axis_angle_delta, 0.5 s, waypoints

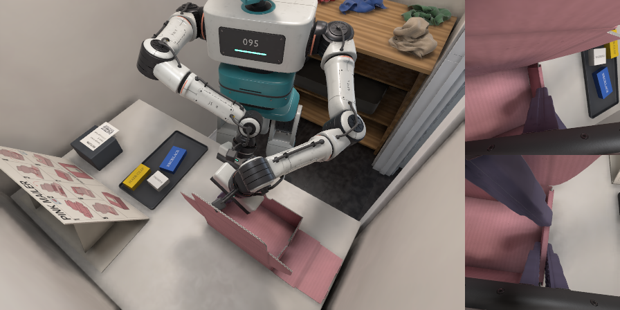R 500 34 29, 43 -15 -89, -33 -94 0, 9. L 546 26 83, -11 -42 -90, -31 -85 43, 0. Base. Camera 881 198 800, -56 -21 -80, -31 95 -3

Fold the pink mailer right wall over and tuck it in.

right position: 0.0 0.1 -2.0; rotation: 0.09 1.00 0.00 1.0; gripper: 0.7
left position: 0.1 0.2 -3.0; rotation: 1.00 0.07 0.00 1.8; gripper: 0.0
base: 0.0 0.0 0.0
